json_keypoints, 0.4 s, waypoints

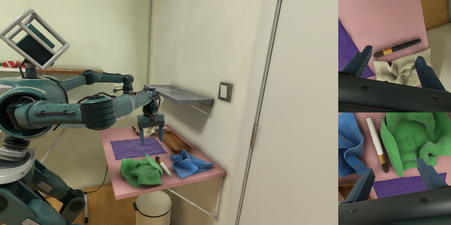R 502 -237 143, 9 -1 -100, -100 0 -9, 77. L 499 253 156, 3 2 -100, 55 84 3, 79. Base. Camera 230 -996 490, 40 88 -26, 91 -40 7
{"right": {"points": [492.1, -236.0, 262.1, 550.7, -236.7, 146.7, 454.0, -236.9, 138.4]}, "left": {"points": [495.8, 250.6, 276.2, 526.5, 294.2, 157.9, 472.5, 211.9, 154.6]}, "base": [0.0, 0.0, 0.000]}

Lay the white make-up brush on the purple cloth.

{"right": {"points": [505.5, -234.2, 241.4, 558.6, -234.8, 125.5, 472.9, -235.0, 118.2]}, "left": {"points": [504.4, 245.3, 254.0, 543.1, 276.8, 136.4, 477.9, 218.6, 131.9]}, "base": [-0.2, 0.3, 0.000]}
